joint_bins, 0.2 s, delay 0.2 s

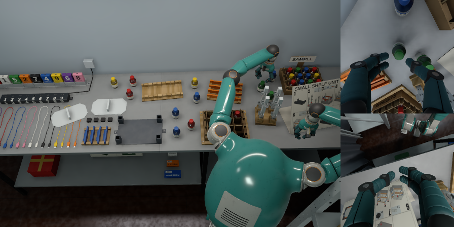R joints 145 76 -86 134 120 -85 -20, 343 -142 153, -1 -1 -100, -27 96 -1, 8, tips 0 -13 145, 12 11 146, -12 12 146. L joints 128 47 -86 50 -77 94 -74, 670 180 116, 0 2 -100, -26 -97 -2, 36, tips 0 27 146, 12 -26 146, -12 -26 147. Torso joints 348. Base. Camera -657 7 1551, 47 32 -82, 50 -87 -5

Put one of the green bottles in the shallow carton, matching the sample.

128 128 128 128 128 128 128 16 128 128 128 128 128 128 128 128 128 123 128 128 131 126 123 130 73 128 128 128 128 128 128 128 128 128 128 128 128 128
